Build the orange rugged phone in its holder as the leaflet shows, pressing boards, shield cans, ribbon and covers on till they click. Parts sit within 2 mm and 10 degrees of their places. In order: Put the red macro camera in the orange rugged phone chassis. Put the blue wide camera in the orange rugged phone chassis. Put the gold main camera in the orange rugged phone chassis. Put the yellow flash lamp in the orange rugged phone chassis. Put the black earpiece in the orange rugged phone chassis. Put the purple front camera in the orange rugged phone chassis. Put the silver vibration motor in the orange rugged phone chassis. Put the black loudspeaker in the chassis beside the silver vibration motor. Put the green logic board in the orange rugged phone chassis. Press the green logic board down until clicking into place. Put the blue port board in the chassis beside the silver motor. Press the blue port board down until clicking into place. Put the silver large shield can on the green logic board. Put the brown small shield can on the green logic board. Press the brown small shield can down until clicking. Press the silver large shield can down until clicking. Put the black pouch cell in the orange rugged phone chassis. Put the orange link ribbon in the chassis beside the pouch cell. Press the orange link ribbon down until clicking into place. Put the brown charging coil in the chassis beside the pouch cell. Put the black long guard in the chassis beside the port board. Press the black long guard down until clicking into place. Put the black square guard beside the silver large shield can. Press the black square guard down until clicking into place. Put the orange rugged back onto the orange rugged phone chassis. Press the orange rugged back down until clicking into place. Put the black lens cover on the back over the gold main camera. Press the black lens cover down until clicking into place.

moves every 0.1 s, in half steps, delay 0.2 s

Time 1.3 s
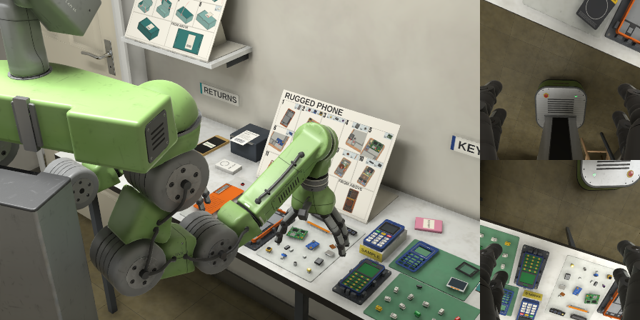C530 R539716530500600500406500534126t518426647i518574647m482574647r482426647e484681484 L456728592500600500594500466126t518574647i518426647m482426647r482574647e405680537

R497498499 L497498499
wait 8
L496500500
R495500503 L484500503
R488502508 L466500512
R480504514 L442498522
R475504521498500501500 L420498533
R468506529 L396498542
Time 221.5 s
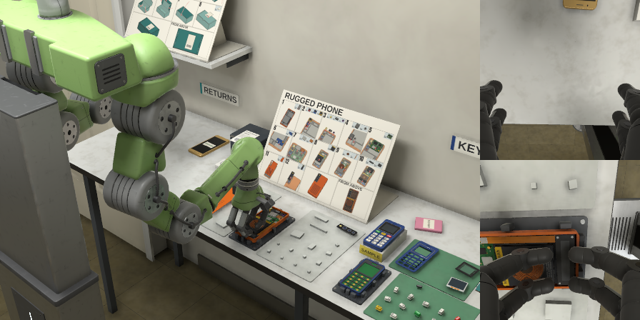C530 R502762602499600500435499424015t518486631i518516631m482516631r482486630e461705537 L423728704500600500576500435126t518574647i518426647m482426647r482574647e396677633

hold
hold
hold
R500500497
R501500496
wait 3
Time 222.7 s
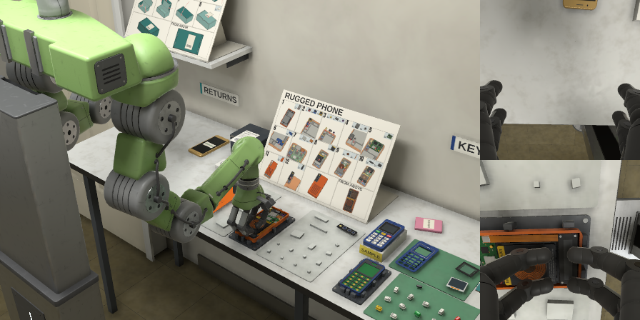C530 R502762604499600500435499424018t518483631i518517631m482516631r482483630e461705538 L423728704500600500576500435126t518574647i518426647m482426647r482574647e396677633

R519498594501494499500
R522500611501492499500
R522498620501492499500
R521498618501494499500
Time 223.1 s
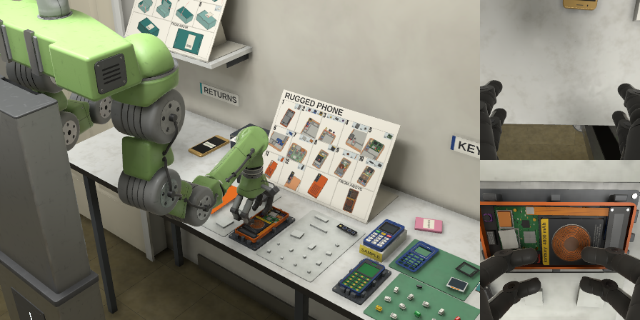C530 R506763620500600499438499421044t518470631i518530631m482529631r482470631e467703551 L423728704500600500576500435126t518574647i518426647m482426647r482574647e396677633

R519498603501494499500
R516500583503494500500
R511506559
R507510539503498500500
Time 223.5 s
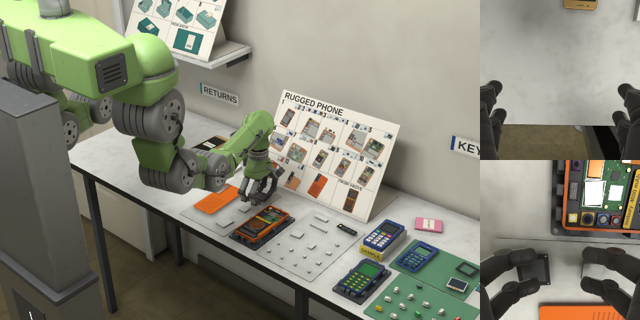C530 R510763643500600498442498419045t518469631i518530631m482530631r482470631e476695573 L423728704500600500576500435126t518574647i518426647m482426647r482574647e396677633

R505508518
R502502504
hold
hold
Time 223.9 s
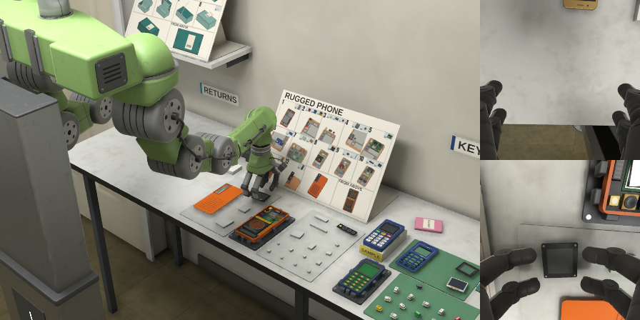C530 R512765651499600498443498418045t518469631i518530631m482530631r482470631e480688583 L423728704500600500576500435126t518574647i518426647m482426647r482574647e396677633

hold
R500508497501500499500
R500518497
R498518496501500499500
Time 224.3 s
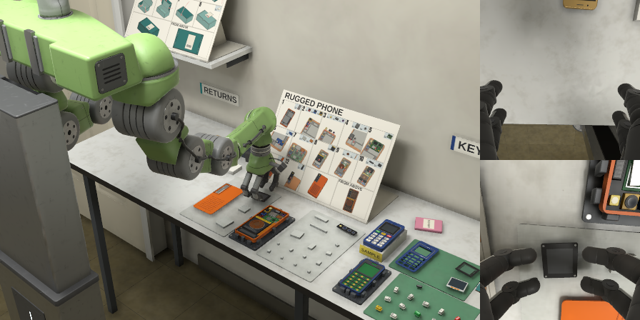C530 R511765651500600499443499418045t518469631i518530631m482530631r482470631e480689582 L423728704500600500576500435126t518574647i518426647m482426647r482574647e396677633

R500510497t500501500i500497500m500497500r500503500
Rt500506500i500495500m500495500r500505500
Rt500507500i500495500m500495500r500505500
Ri500495500m500495500r500505500
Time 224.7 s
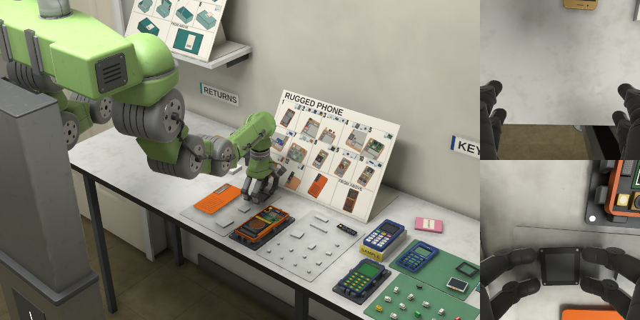C530 R511768651501600500443500418043t518470631i518529631m482529631r482471631e479690582 L423728704500600500576500435126t518574647i518426647m482426647r482574647e396677633

Rt500499500i500499500m500499500r500501500
Rt500500498i500495498m500496498r500504498
Rt500503497i500493497m500494497r500506497
Rt500503499i500495498m500495498r500506498
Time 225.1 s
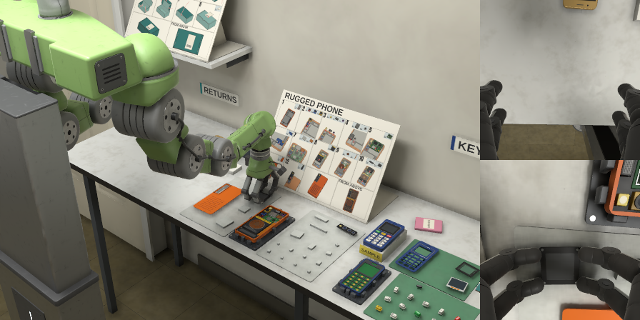C530 R511768651501600500443500418036t518474631i518526631m482526631r482474631e479690582 L423728704500600500576500435126t518574647i518426647m482426647r482574647e396677633

Rt500503499i500494498m500494498r500507498
Rt500504498i500493497m500493497r500508497
Ri500492497m500492497r500509497
hold
R500490497
R500480494
R504470484
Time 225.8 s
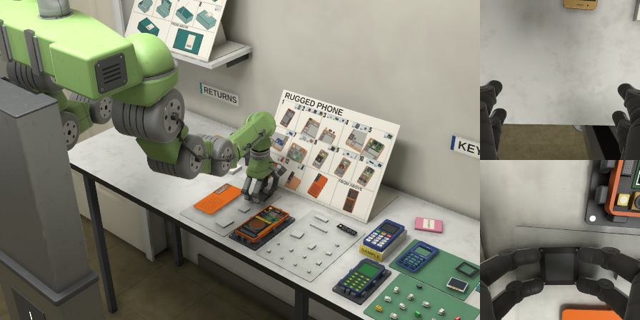C530 R511768651501600500443500418036t518473630i518525630m482525630r482474630e479690582 L423728704500600500576500435126t518574647i518426647m482426647r482574647e396677633

R506468470500502500500
R512476451500504500500
R518490434500506500500
R524500413501508501500
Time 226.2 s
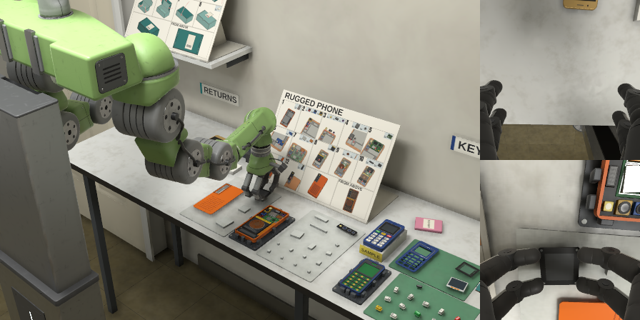C530 R512763649501600500443500418036t518473630i518525630m482525630r482474630e479691579 L423728704500600500576500435126t518574647i518426647m482426647r482574647e396677633

R526500401501508501500
R525500406499508501500
R520500423499506501500
R514504444499504501500
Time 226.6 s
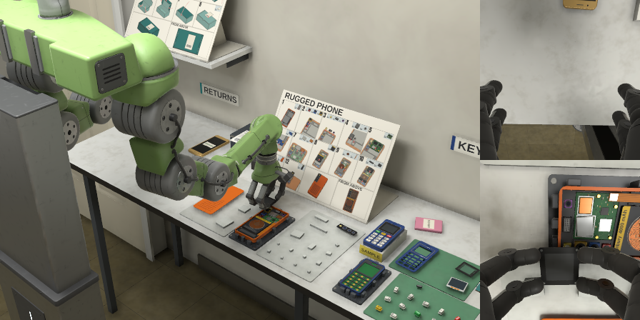C530 R517762633500600501439501421036t518473630i518525630m482525630r482474630e477698565 L423728704500600500576500435126t518574647i518426647m482426647r482574647e396677633

R509504462
R505502480499502499500
hold
R500500497
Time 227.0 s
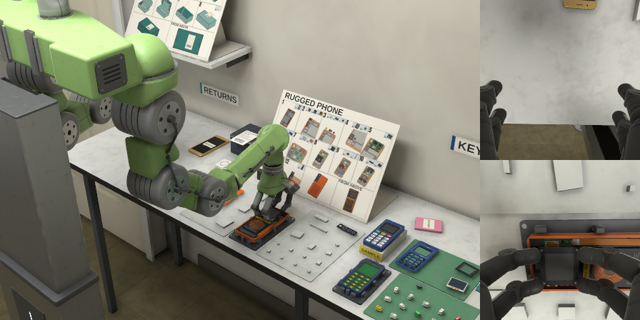C530 R520762620500600501436501423036t518473630i518525630m482525630r482474630e475701557 L423728704500600500576500435126t518574647i518426647m482426647r482574647e396677633

hold
hold
R499504499
R499510499499500501500
R499510499
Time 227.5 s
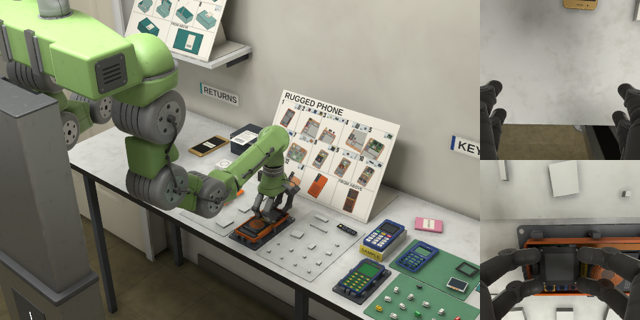C530 R520763619500600501436501423036t518473630i518525630m482525630r482474630e475701556 L423728704500600500576500435126t518574647i518426647m482426647r482574647e396677633

R500506500t500503499i500494498m500494498r500507498
Rt500501499i500498499m500498499r500502499
Rt500499500i500501500m500501500r500499500
R500500497i500502500r500498500
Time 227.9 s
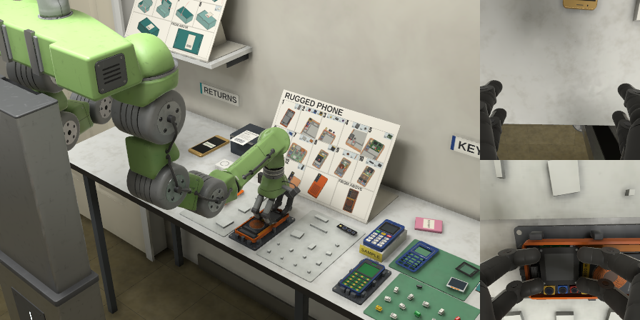C530 R520765619500600500436500423036t518473630i518525630m482525630r482474630e475702557 L423728704500600500576500435126t518574647i518426647m482426647r482574647e396677633

Rt500498500i500503500m500502500r500497500
Rm500502500
Rr500499500
Rt500499500
Rt500499500
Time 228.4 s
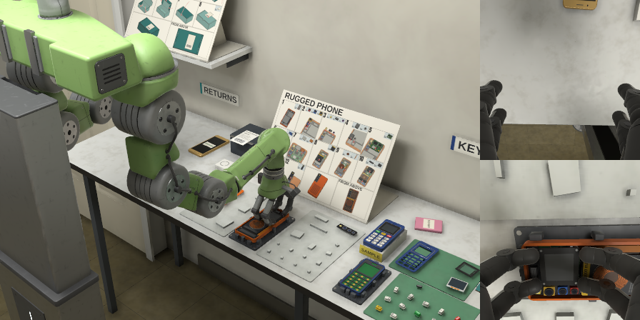C530 R520765619500600500436500423041t518472630i518528630m482527630r482471630e475702557 L423728704500600500576500435126t518574647i518426647m482426647r482574647e396677633

R500494497
R500486497t500502500i500498500m500498500r500503500
R499482499
R499482499t500505499i500494498m500494498r500506498
R499488499t500501500i500499500m500499500r500501500
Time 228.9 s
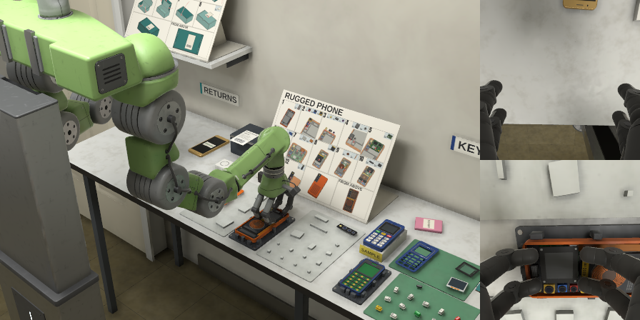C530 R520763619500600500436500423040t518472630i518527630m482527630r482473630e475701556 L423728704500600500576500435126t518574647i518426647m482426647r482574647e396677633

Rt500502500i500497499m500496499r500503499
Rt500499501i500502501m500502501r500498501
hold
Rr500498501
hold
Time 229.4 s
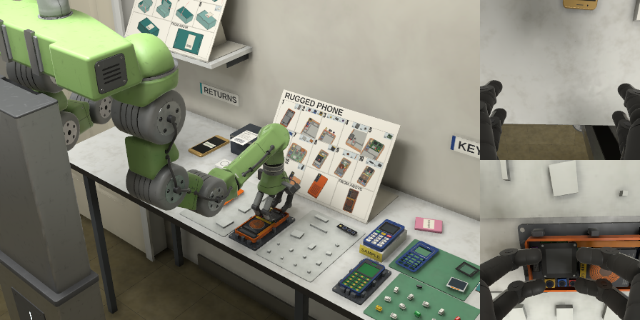C530 R520762619500600500436500423034t518474630i518525630m482524630r482475630e475701557 L423728704500600500576500435126t518574647i518426647m482426647r482574647e396677633

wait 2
Rt500504500i500498500m500498500r500503500
R501504499t500503500r500502500
R501512499501502499500t500504498i500495498m500495498r500505498
R501516499t500501500i500497500m500498500r500502500
R500514497t500501500i500498500m500498500r500503500
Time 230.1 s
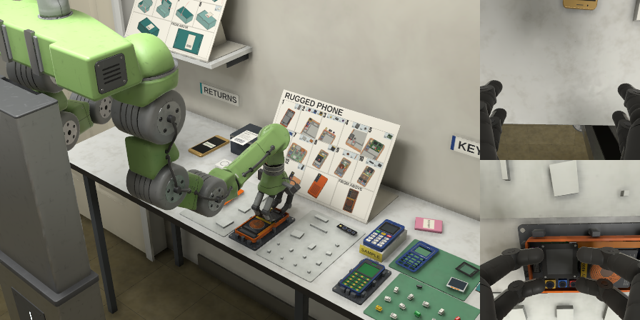C530 R520762620500600500436500423032t518477631i518524630m482524630r482476630e475701557 L423728704500600500576500435126t518574647i518426647m482426647r482574647e396677633

R500510497500500500500t500500501i500500501m500500501r500500501
R500510497i500498500m500498500r500502500
R497516497t500502499i500495498m500494498r500505498
R498524496t500505498i500491497m500491497r500508497
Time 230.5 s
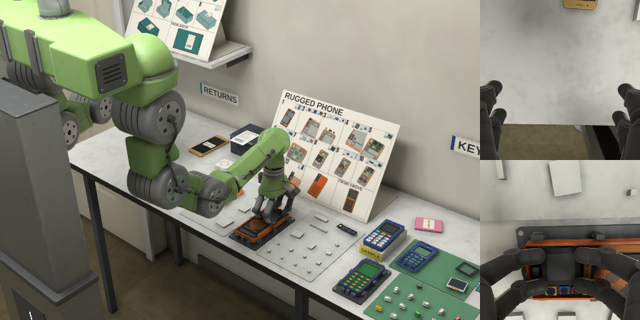C530 R520765620500600500435500424028t518478630i518522630m482522630r482479630e475702557 L423728704500600500576500435126t518574647i518426647m482426647r482574647e396677633

R498530496t500504499i500493498m500493498
R497534494i500498501m500498501r500502500
R494532492t500500502i500502503m500502503r500498502
R494528492m500504504r500497503
